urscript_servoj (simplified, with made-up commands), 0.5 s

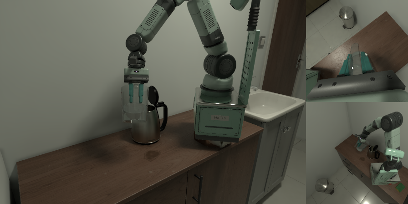R joints -23 22 5 119 42 38 67, 341 260 1080, -8 46 -89, 96 29 6, 26. Camera 149 985 1341, 16 -93 -34, -99 -17 0
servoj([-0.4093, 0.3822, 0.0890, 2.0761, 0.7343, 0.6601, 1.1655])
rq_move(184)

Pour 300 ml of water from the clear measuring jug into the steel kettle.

servoj([-0.2990, 0.3935, 0.1292, 2.1613, 1.0245, 0.5390, 1.1160])
rq_move(254)
